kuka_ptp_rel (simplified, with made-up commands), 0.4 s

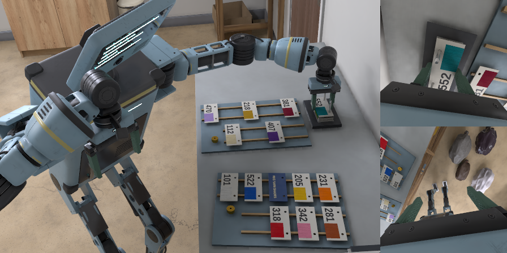R joints 141 37 -70 106 -60 115 -101, 398 -167 363, 0 0 -100, 0 -100 0, 110. L joints 99 78 -76 50 90 -84 -72, 416 743 44, 0 0 -100, -69 -72 0, 55. Torso joints 396. Base. Camera 1186 -592 1088, -61 52 -59, 69 71 -9

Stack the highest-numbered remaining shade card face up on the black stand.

L: PTP_REL {A1 -0.08, A2 0.00, A3 0.17, A4 0.01, A5 -0.03, A6 -0.04, A7 -0.33}
L: GRIP(68.3)
